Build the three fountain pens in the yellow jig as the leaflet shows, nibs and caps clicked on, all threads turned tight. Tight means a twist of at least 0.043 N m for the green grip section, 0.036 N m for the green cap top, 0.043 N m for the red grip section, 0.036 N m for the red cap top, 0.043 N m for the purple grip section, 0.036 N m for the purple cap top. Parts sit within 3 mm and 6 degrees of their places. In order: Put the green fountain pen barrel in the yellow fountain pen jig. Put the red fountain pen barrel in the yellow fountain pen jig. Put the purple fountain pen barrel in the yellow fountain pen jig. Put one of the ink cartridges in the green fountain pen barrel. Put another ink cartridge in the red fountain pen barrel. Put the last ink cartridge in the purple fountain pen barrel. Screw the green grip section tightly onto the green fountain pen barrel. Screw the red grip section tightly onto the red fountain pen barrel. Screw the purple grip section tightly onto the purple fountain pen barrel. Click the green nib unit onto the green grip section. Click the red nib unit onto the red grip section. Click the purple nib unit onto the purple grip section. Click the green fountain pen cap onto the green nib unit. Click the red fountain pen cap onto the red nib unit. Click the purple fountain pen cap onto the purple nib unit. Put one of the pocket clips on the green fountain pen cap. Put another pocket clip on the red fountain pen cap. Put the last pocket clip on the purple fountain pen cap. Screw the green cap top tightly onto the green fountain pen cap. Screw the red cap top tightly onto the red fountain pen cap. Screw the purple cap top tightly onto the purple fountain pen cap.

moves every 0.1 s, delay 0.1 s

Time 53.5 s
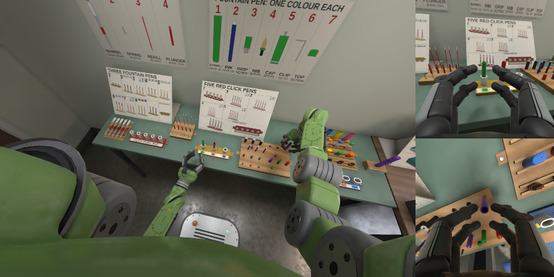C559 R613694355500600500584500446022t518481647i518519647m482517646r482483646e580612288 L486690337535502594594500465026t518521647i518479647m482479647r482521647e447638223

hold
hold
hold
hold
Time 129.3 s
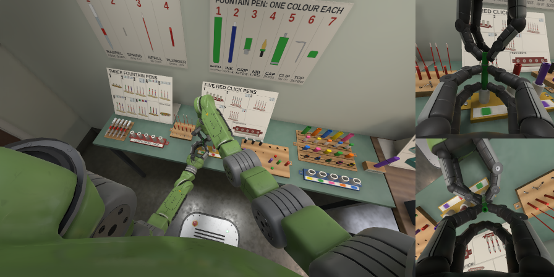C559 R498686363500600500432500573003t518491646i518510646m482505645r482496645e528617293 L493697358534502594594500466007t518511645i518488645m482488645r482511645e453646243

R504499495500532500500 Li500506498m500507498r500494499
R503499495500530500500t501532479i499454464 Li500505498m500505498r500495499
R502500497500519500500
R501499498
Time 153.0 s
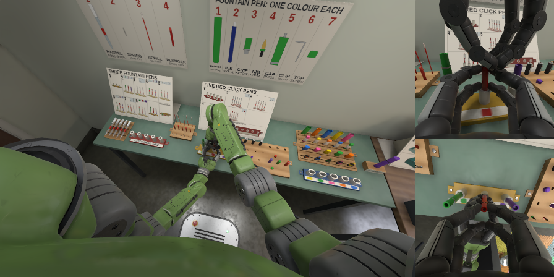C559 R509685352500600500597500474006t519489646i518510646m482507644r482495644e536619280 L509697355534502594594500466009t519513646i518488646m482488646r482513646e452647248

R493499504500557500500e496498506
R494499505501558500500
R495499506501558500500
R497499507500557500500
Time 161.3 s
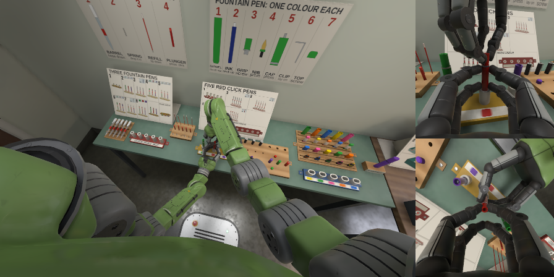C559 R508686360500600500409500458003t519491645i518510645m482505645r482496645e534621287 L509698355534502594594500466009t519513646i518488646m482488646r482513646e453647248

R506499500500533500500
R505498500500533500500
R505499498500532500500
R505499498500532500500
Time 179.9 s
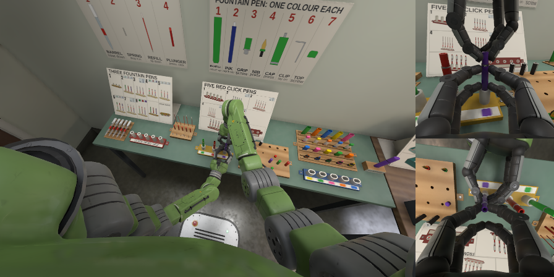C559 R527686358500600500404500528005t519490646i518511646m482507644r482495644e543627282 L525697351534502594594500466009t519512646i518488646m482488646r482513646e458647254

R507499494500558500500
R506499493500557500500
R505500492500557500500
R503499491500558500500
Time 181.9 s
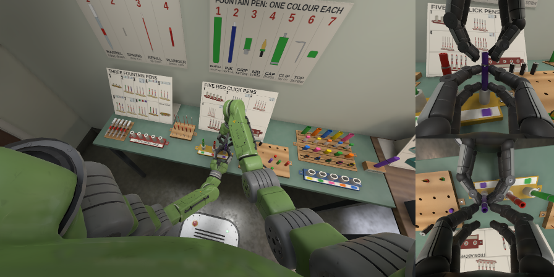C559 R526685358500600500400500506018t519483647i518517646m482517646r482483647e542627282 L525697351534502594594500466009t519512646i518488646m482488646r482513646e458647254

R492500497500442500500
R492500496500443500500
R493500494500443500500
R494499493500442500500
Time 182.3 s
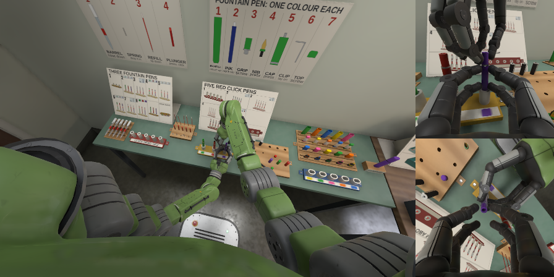C559 R522686357500600500423499436018t519483647i518517646m482517646r482483647e542624282 L525697352534502594594500466009t519512646i518488646m482488646r482513646e458647254

R496499492500443500500
R497499491500443500500
R499499490500443500500
R501500490500442500500
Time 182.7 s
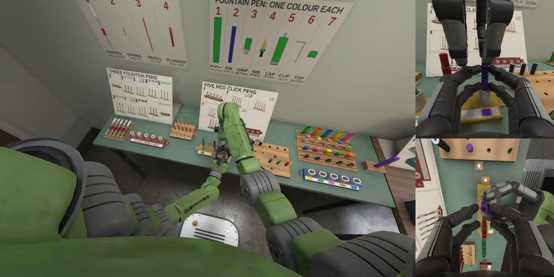C559 R521685353500600500508500400018t519483647i518517646m482517646r482483647e541624279 L525697352534502594594500466009t519512646i518488646m482488646r482513646e458647254

R503500491500443500500 Lt500494497r500494498
R504499492500443500500
R506499492500443500500
R507500493500443500500
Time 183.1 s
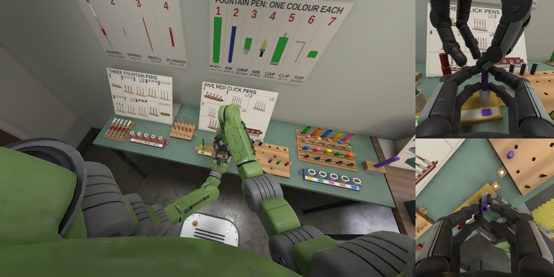C559 R523685350500600500580500440018t519483647i518517646m482517646r482483647e542623275 L525697352534502594594500466009t519512646i518488646m482488646r482513646e458647255

R508500496500443500500
R509499498500443500500
R510500500500443500500
R509499501500446500500
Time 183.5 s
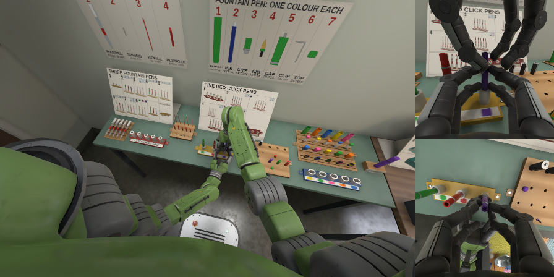C559 R526685349500600500598500520018t519483647i518517646m482517646r482483647e544622274 L525697352534502594594500466009t519512646i518488646m482488646r482513646e458647255

R505500500500464500500
R502500500500484500500
hold
hold
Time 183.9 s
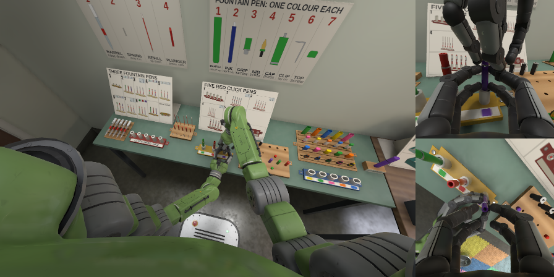C559 R528686350500600500586500551018t519483647i518517646m482517646r482483647e544620274 L525697352534502594594500466009t519512646i518488646m482488646r482513646e458647255

hold
R500499499500501500500t500505500i500496500m500496500r500505500
R500499499500502500500
Rt500505500m500496500r500506500
Rt500504500i500496500m500496500
Rt500501500i500500501m500499500r500501499
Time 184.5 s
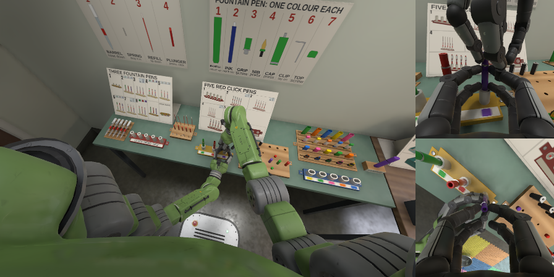C559 R528685350500600500587500549010t519487647i518514646m482514646r482488647e544621274 L525697352534502594594500466009t519512646i518488646m482488646r482513646e458647255

R499499499500504500500t500504498i500495498m500495498r500506497
R496499498500524500500t500507496i500490495m500490495r500511495
R493500497500545500500t500510495i500486493m500488494r500513494
R492500498500555500500t500509496i500488495m500491496r500509496
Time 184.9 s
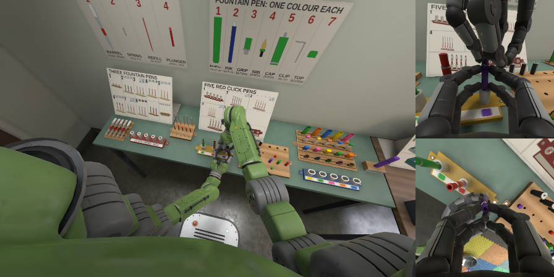C559 R527685349500600500593500536007t519489646i518512646m482508644r482494644e544621274 L525697352534502594594500466009t519512646i518488646m482488646r482513646e458647255

R491499500500557500500i500488495r500509496
R492499502500557500500
R493499503500557500500
R494499505500558500500t500509496m500491496
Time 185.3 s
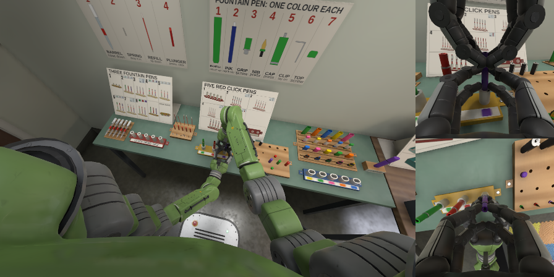C559 R523686349500600499590500456006t519490646i518511645m482507644r482496644e543623275 L525697352534502594594500466009t519512646i518488646m482488646r482513646e458647255

R495499506500558500500
R496499507501558500500
R498499508500557500500
R500499508500557500500
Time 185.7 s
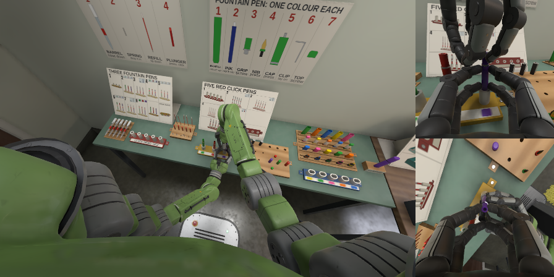C559 R521686353500600500516500401006t519490646i518511645m482507644r482496644e541625279 L525697351534502594594500466009t519512646i518488646m482488646r482513646e458647254

R502499507500557500500
R504499507500557500500
R506499506500558500500
R507499504500558500500
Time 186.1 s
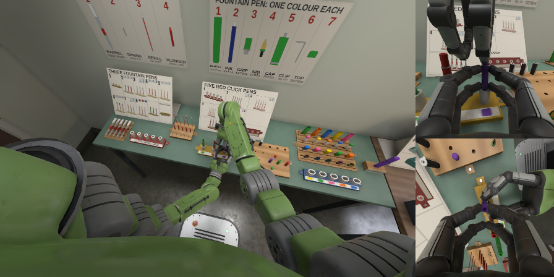C559 R522686356500600500445499416006t519490646i518511645m482507644r482496644e541625281 L525697351534502594594500466009t519512646i518488646m482488646r482513646e458647254

R508499503500557500500
R508499501500557500500
R509499500500557499500
R509499498500558499500
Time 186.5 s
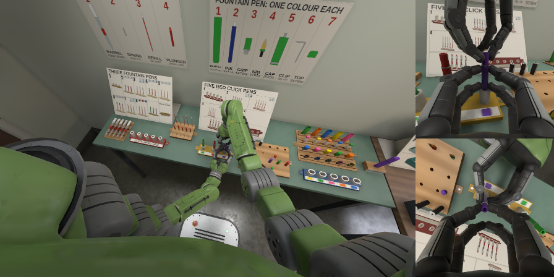C559 R525686358500600500400500496006t519490646i518511645m482507644r482496644e543626282 L525697351534502594594500466009t519512646i518488646m482488646r482513646e458647254

R508499496500558500500
R507500494500557500500
R507499493500557500500
R505499491500557500500
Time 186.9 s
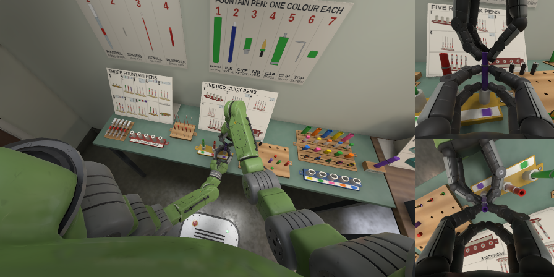C559 R528686357500600500424500565006t519490646i518511645m482507644r482496644e544628281 L525697351534502594594500466009t519512646i518488646m482488646r482513646e457647254

R503499491500557500500
R501500491500557500500 Lt499495498i500509496
R500500491500554500500t500507497i500491496m500493497r500506497
R499499493500535500500t500502499i500497499m500498499r500502499
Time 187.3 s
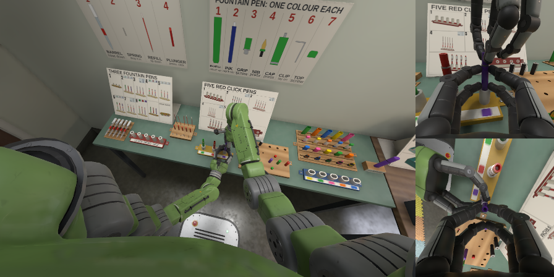C559 R530686353500600500498500600006t519490646i518512645m482507644r482496644e545631278 L525697351534502594594500466009t519512646i518488646m482488646r482513646e458647254

R500499497500514500500t500499500i500501500m500501500r500499500
Ri500501500m500501500r500499500
R500499500500497500500t500498500i500501500m500502500r500498500
R500499503500478500500t500498500i500502500m500502500r500498500
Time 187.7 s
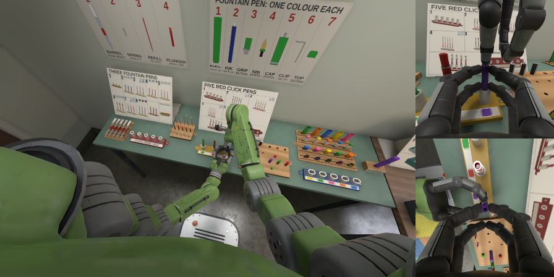C559 R530686352500600500530500595009t518488646i518513646m482509644r482494644e545632277 L525697352534502594594500466009t518513646i518488645m482488646r482513646e458647255

R501500506500458500500t500497500i500503500m500503500r500497500
R500500507500448500500t500497500m500503501r500495501
R498500507500447500500t500497500m500504501r500493501
R497499507501447500500m500505502r500493502
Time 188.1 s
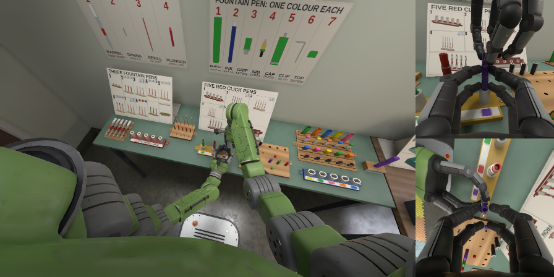C559 R530686354500600500470500595015t518485646i518516646m482512645r482490645e544630280 L525697352534502594594500466009t518513646i518488645m482488646r482513646e458647254

R495499506501447500500i500501501
R494499504500446500500m500503501r500497501
R493499503500447500500t500499501r500498501
R492499502500447500500
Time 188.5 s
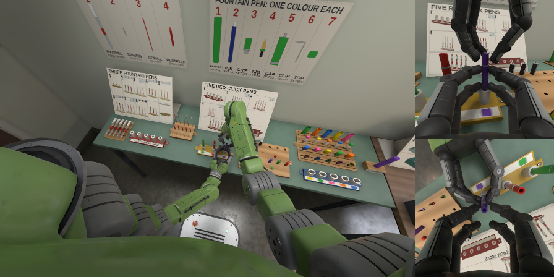C559 R528686357500600500416500554018t518483646i518517647m482516646r482484646e544628281 L525697352534502594594500466009t518513646i518488645m482488646r482513646e458647254

R492499501500446500500m500501500
R492499499500447500500e497492501 Le500500501
R492500497500447500500
R493499495500447500500
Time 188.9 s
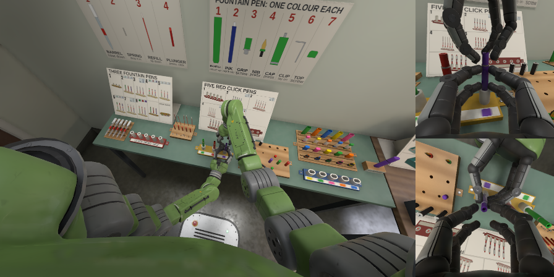C559 R524686358500600500402500478019t518482647i518517647m482517646r482483647e542626282 L525697351534502594594500466009t518513646i518488645m482488646r482513646e458647254

R494499494500447500500 Lt501495498i500507497m500509496
R495500493500447500500
R496500492500447500500
R497500491500446500500
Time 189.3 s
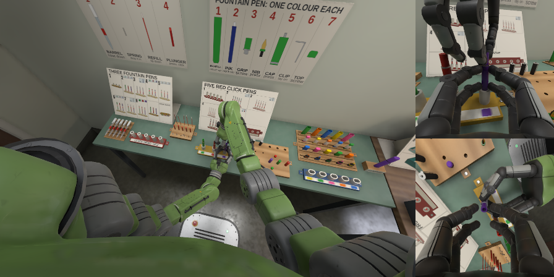C559 R522686355500600500455500411019t518482647i518517647m482517646r482483647e541624280 L525697352534502594594500466009t519513646i518488645m482489645r482513646e458647254

R499499491500446500500
R500499491500447500500
R502499492500450500500
R502500494500467500500
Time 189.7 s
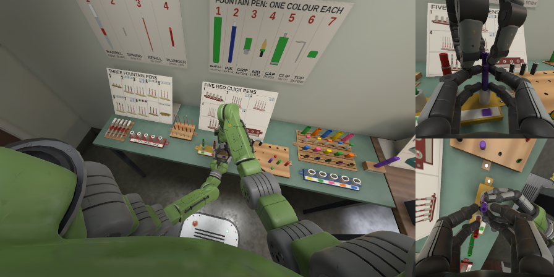C559 R521686352500600500531500405019t518482647i518517647m482517646r482483647e542624277 L525697352534502594594500466009t519513646i518488645m482489645r482513646e458647254

R501500497500486500500
hold
hold
R500499500t500504500i500497500m500498501r500503500
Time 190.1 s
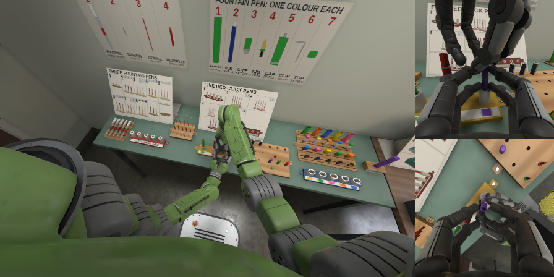C559 R522686351500600500551500414019t518482647i518517647m482517646r482483647e542624276 L525697352534502594594500466009t519513646i518488645m482489645r482513646e458647254

R500499500500502500500t500506500i500494500m500496501r500506500
Rt500506500m500495500
Rt500506500i500494500m500494500r500506500
Rt500501500i500494500m500494500r500506500
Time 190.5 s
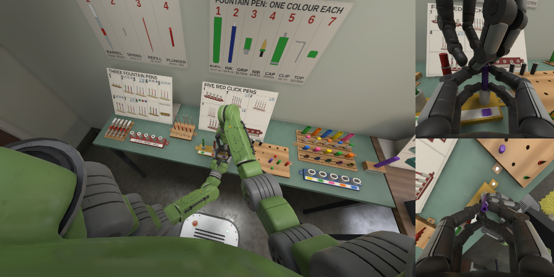C559 R522686351500600500549500413009t519488647i518513647m482513647r482488647e542624277 L525697352534502594594500466009t519513646i518488645m482489645r482513646e458647254

R500499499t500500499i500499499m500494499r500506499
Rm500494500r500505500
Rt500510496i500487494m500490495r500509495 Lm500508497r500492497
Rt500523489i500469483m500473483r500527483
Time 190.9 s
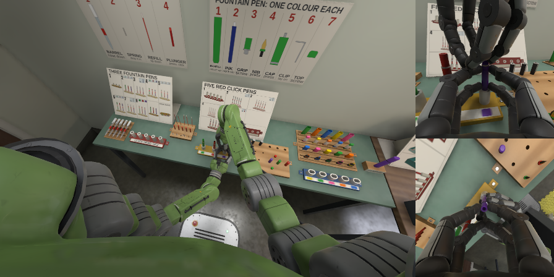C559 R522686351500600500549500413008t519487647i518512647m482507647r482494647e542624277 L525697352534502594594500466009t519513646i518488645m482489645r482513646e458647254

Rt500533479i500456468m500460467r500540467
Rt500535476i500453463m500458464r500542464
hold
Rt500534477m500459466r500541465
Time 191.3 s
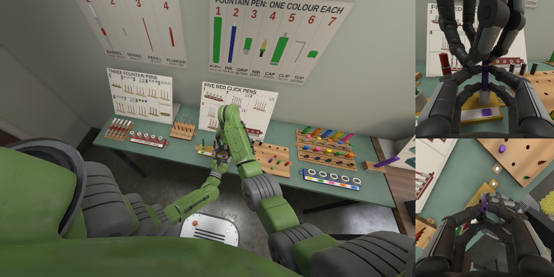C559 R522686351500600500549500413003t518491646i518510646m482505645r482496645e542624277 L525697352534502594594500466009t519513646i518488645m482489645r482513646e458647254

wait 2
R499499503500521500500
R498499506500543500500
R499499507500552500500
R501499507501552500500
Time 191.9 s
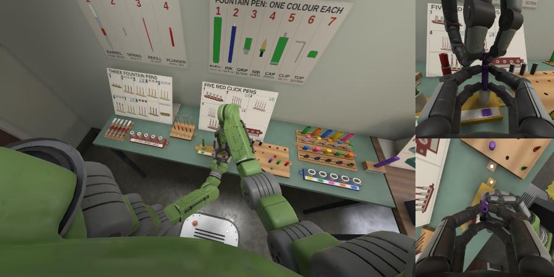C559 R521686353500600499511499401003t518491646i518510646m482505645r482496645e541624279 L525697352534502594594500466009t519513646i518488645m482489645r482513646e458647254

R502499507501552500500
R503499506500551500500
R504499505500544500500
R504499504500536500500
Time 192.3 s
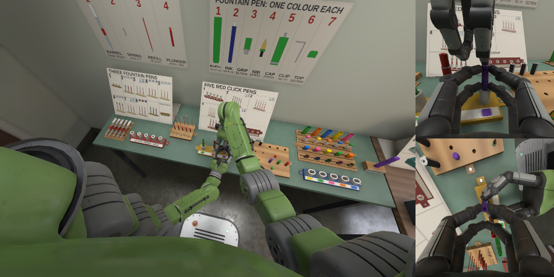C559 R522686356500600500441500419003t518491646i518510646m482505645r482496645e541625282 L525697351534502594594500466009t519513646i518488645m482489645r482513646e458647254

R504499502500533500500
R505499501500533500500
R505499501500533500500
R505499501500532500500
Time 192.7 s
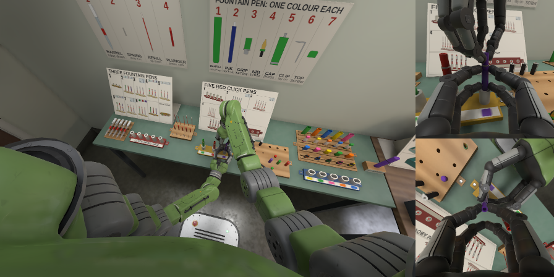C559 R524686357500600500409500458003t518491646i518510646m482505645r482496645e542625282 L525697351534502594594500466009t519513646i518488645m482489645r482513646e458647254

R505499500500532500500
R505499500500533500500
R505499499500533500500
R505499498500533500500
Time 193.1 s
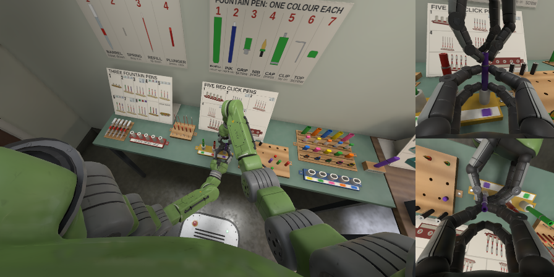C559 R525686358500600500400500499003t518491646i518510646m482505645r482496645e542626283 L525697351534502594594500466009t519513646i518488646m482488646r482513645e457647254

R505499498500532500500
R505499497500532500500
R504499496500532500500
R504499496500533500500
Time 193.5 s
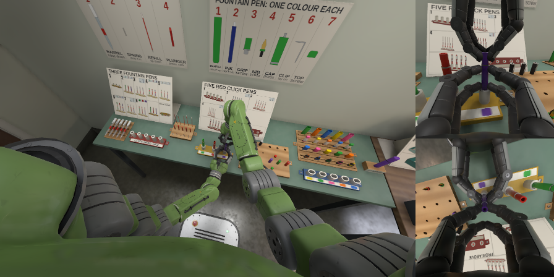C559 R528686357500600500414500550003t518491646i518510646m482505645r482496645e544628282 L525697351534502594594500466008t519512645i518488645m482488646r482512645e457647254

R504499496500533500500 Lt499497499i500508497m500510495r500494498
R503499495500533500500 Lt499497500m500509496r500496499
R502500494500533500500 Lt499498500i500505498m500506497r500497499
R502499495500530500500
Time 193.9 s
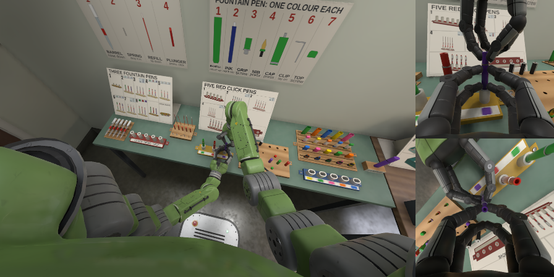C559 R529686356500600500442500582003t518491646i518510646m482505645r482496645e544629281 L525697351534502594594500466006t519511645i518489645m482489645r482511644e457647254

R501499497500519500500
hold
R500499499
hold
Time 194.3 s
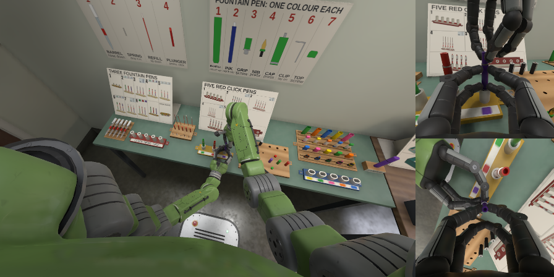C559 R530686355501600501468500595003t518491646i518510646m482505645r482496645e544630280 L525697351534502594594500466006t518511646i518489645m482490644r482511644e457647254

Rt501526484i500461474m500467476r500534476 Lt500499500i500503499m500504499r500498500
Rt500509496i500485494m500487494r500513494 Li500501500m500501500r500499500
R500499499500498500500t500499500i500500501m500500501r500500501 Lt500501500i500499500m500499500r500501500
Rt500499500i500501500m500501500r500499500 Lt500501500i500499500m500499500
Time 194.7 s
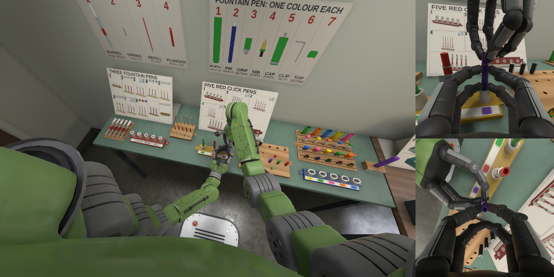C559 R530685355501600501467500594006t518490646i518512647m482506646r482495646e544630280 L525697351534502594594500466008t518512646i518488645m482489645r482511644e457647254

R500500499t500499500i500501499m500501499r500499499 Lt500502500i500498500m500498500r500502500
Rt500498500i500501499m500501499r500499499 Lt500502500i500497500m500498500r500503500
R500499499t500494500i500504499m500506500r500493500 L501499500t500506500i500495500m500495500r500506501
R502492498t500493500i500505500m500508501r500491501 L498499494t500506500i500494501m500493501r500508502
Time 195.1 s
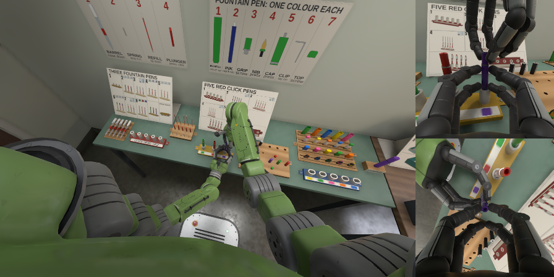C559 R530686355501600500467500594012t518486646i518514647m482509645r482492645e544630279 L525697351534502594594500466015t518515646i518485645m482486645r482515644e457647254

R503485497500498500500t500498500i500501500m500505501r500494501 L495499487m500492501r500509502
R504485497500487500500t500502500 L489498480m500495502r500505502
R505488497500473500500m500501500 L483497477t500501501m500498501r500500501
R504492497499459500500m500501500 L477497483
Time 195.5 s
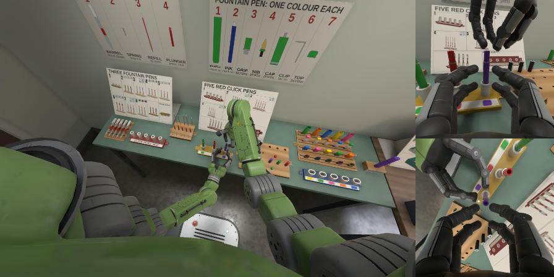C559 R531680354500600501448500586015t518485646i518516647m482514646r482486646e545629278 L520697344534502594594500466023t518520646i518481646m482479647r482522647e451647249

R502494498499449500500 L472496490m500501500
R502497497500445500500 L470496494i500499501
R502498495500444500500 L471496495
R503498492500444500500 L477496496i500499500
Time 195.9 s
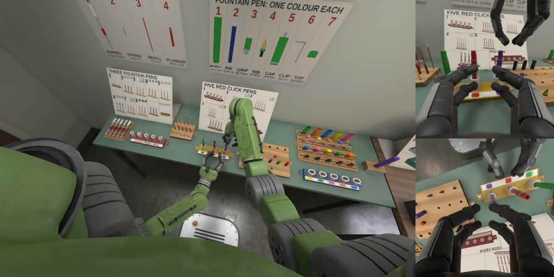C559 R533679353500600500403500524014t518485646i518515647m482515646r482486646e546628277 L508696341534502594594500466025t518520647i518480647m482479646r482521647e443645241

R504499489500444500500 L484497497
R505500486500444500500 L492498498
R506502485500444500500
R508503483500444500500e504497483 Le500500501
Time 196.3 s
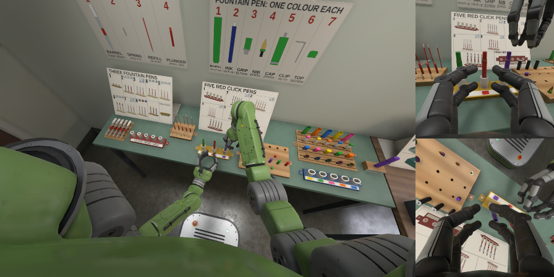C559 R534679349500600500411500454014t518485646i518515647m482515646r482486646e547628274 L504695340534502594594500466025t518520647i518479646m482480646r482521647e442645238

R508503481500444500500
R509503480500444500500 L500499499
R510504480500443499500
R510505481500443499500
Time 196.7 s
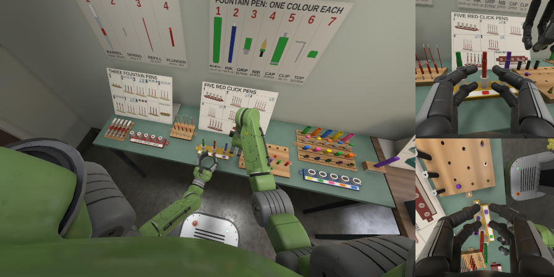C559 R539680340500600500484500401014t518485646i518515647m482515646r482486646e549627264 L504695340534502594594500466025t518520647i518479646m482480646r482521647e442645238

R511506482500443500500
R512506484500444500500
R512507485500446500500
R511509487500456500500
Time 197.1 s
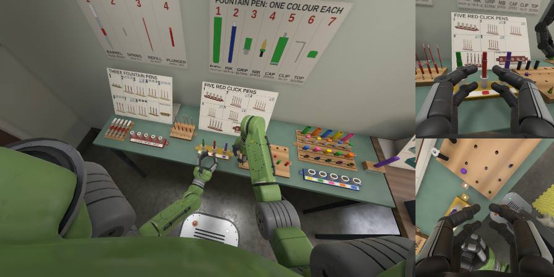C559 R543683334500600500562500422014t518485646i518515647m482515646r482486646e551627257 L504695340534502594594500466025t518520647i518479646m482480646r482521647e442645238

R511512489500467500500
R508522492500482500500
R504532495
R502536498
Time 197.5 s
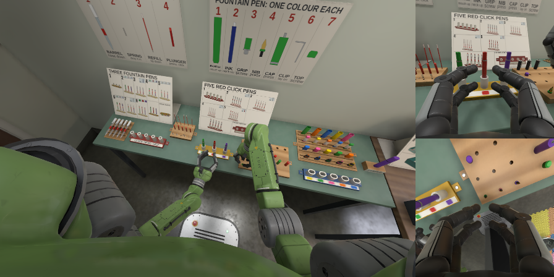C559 R547691331499600500583500444014t518485646i518515647m482515646r482486646e552628254 L504695340534502594594500466025t518520647i518479646m482480646r482521647e442645238

R501535499
R500528499
R500521499
R500512498
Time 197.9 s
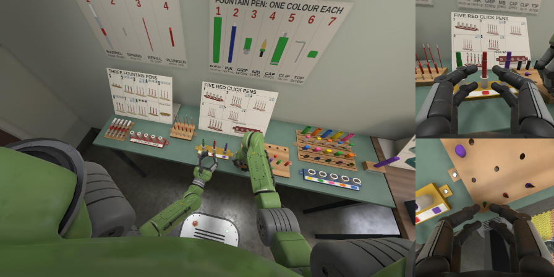C559 R547704330499600499583500444014t518485646i518515647m482515646r482486646e552632254 L504695340534502594594500466025t518520647i518479646m482480646r482521647e442645238

R500504499
hold
hold
hold
R500499499500499499500t500504500i500495500m500496500r500504500
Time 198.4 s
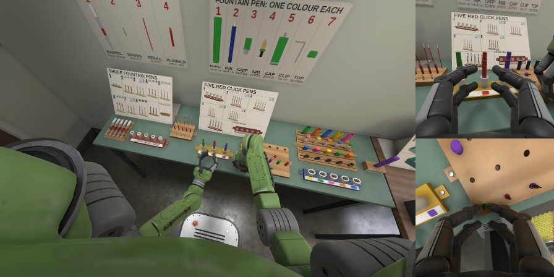C559 R547707330500600500583500444014t518485646i518515647m482515646r482486646e552633254 L504695340534502594594500466025t518520647i518479646m482480646r482521647e442645238

R500500499500498499500
Rt500504500i500495500m500496500r500504500
Rt500504500i500495500m500496500r500504500
Rt500504500i500495500m500496500r500504500
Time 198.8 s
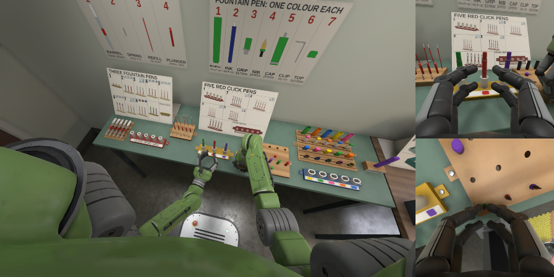C559 R547707330500600500584499446004t518490647i518510647m482511646r482490646e552633254 L504695340534502594594500466025t518520647i518479646m482480646r482521647e442645238

Rt500499500i500499500m500495500r500505500
R500498499i500500499m500495500r500505500
R500497499t500503499i500495498m500498499r500502499
R500496500t500508497i500490496m500494496r500506496
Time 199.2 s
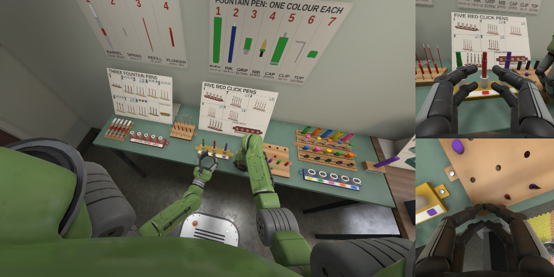C559 R547706330500600500584500446004t518489647i518510647m482507647r482493647e552633254 L504695340534502594594500466025t518520647i518479646m482480646r482521647e442645238

R500496500t500509497i500487495m500491495r500509495
R500495499
R500496499
R500497499
